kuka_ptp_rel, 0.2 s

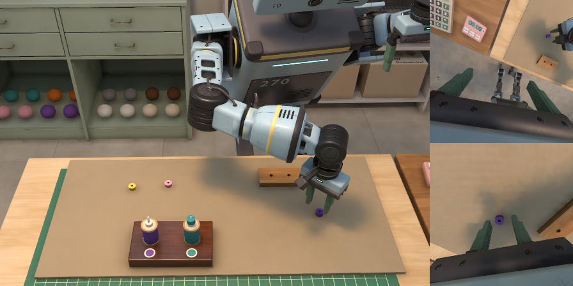R joints 129 16 -98 80 -81 87 -68, 565 -62 55, -1 -1 -100, -77 -64 2, 40. L joints 159 36 -84 93 126 -115 68, 422 181 360, 0 0 -100, 0 -100 0, 110. Torso joints 352. Base. Camera 1319 -475 996, -73 14 -67, 19 98 0

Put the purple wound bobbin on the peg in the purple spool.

R: PTP_REL {A1 -0.73, A2 -1.67, A3 -0.20, A4 -1.06, A5 -0.43, A6 -0.56, A7 0.62}
L: PTP_REL {A1 0.00, A2 0.06, A3 0.01, A4 0.04, A5 0.00, A6 0.00, A7 -0.01}
